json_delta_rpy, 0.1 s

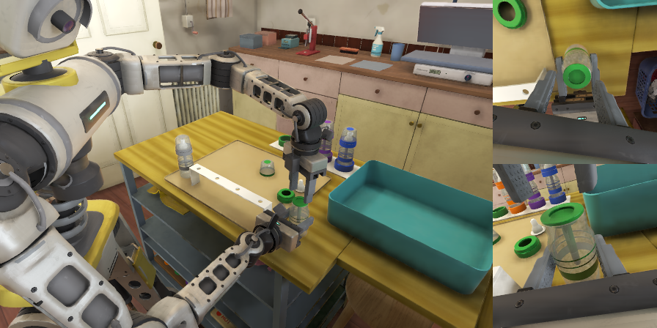R 508 103 54, 72 67 -19, 68 -73 0, 51. L 504 104 136, -1 -1 -100, 41 -91 1, 51. Base. Camera 337 -503 603, 4 85 -53, 100 -6 -2

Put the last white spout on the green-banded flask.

{"right": {"grip": 0.36}, "left": {"position": {"x": 4.6, "y": 16.4, "z": 1.4}, "grip": 0.42}}
